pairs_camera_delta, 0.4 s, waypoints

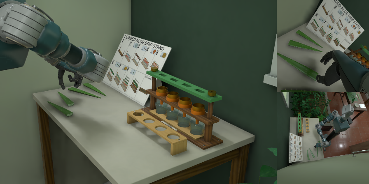R -319 -29 1511, 0 94 34, 87 -17 47, 44, tips 15 17 124, 24 76 125, 6 76 125, -10 40 66, -21 39 60. Base. Camera 595, 1 -94 -35

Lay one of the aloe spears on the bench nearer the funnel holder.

position x=-19 y=+36 z=+25 rotation rx=-0.1 ry=+0.6 rz=+0.3 grip=+1 thumb thumb_x=+0 thumb_y=+0 thumb_z=+0 index index_x=+0 index_y=+1 index_z=+0 middle middle_x=+0 middle_y=+0 middle_z=+0 ring ring_x=+0 ring_y=+0 ring_z=-1 little little_x=+1 little_y=+0 little_z=-1 | base forward=+0 left=+0 turn_left=+0.0
